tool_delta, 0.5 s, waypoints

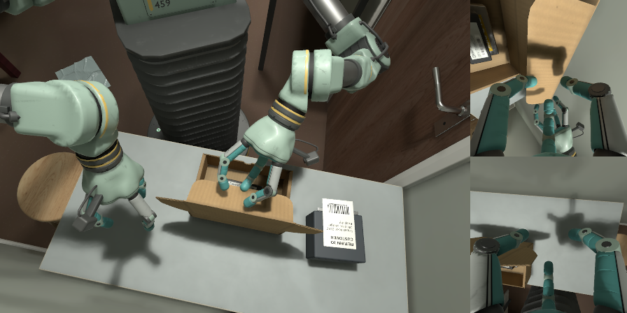R -176 529 101, 6 93 -36, -80 26 54, 73, tips 0 -44 146, 39 22 146, -39 22 147. L 30 504 142, -45 64 -62, 51 -39 -77, 45, tips 0 31 147, 26 -15 147, -26 -15 146. Base. Camera 1534, 4 92 38, 100 -4 0

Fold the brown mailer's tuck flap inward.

R499499500t500499500i500500500m501500499 L500500501500500500502t500500500i503500501m500500500 B500500500
